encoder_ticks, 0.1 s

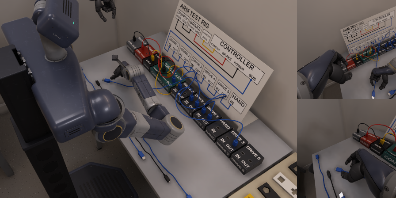R joints 1 53 -81 88 55 -44 55, 325 249 67, -47 48 -74, 75 66 -4, 15, tips 15 26 125, 15 68 125, 6 43 74, -10 41 66, -22 39 60. L joints 93 76 -45 107 101 -92 17, 378 363 312, 6 -36 -93, -100 4 -8, 15, tips 16 -26 124, 15 -68 125, 6 -43 74, -10 -40 66, -21 -39 60. Torso joints 537. Base. Camera -115 -774 1117, 35 57 -74, 85 -53 0
2057,2647,1126,3048,2669,1550,2674,15,15,26,125,15,68,125,6,43,74,-10,41,66,-22,39,60,3107,2917,1538,3261,3196,998,2237,15,16,-26,124,15,-68,125,6,-43,74,-10,-40,66,-21,-39,60,537,0,0,2048

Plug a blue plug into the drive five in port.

2048,2609,1111,3030,2611,1589,2680,15,15,26,125,15,68,125,6,44,74,-10,41,66,-21,39,60,3095,2956,1524,3249,3192,979,2286,14,15,-26,124,15,-69,125,6,-43,74,-10,-40,66,-21,-39,60,537,0,0,2048
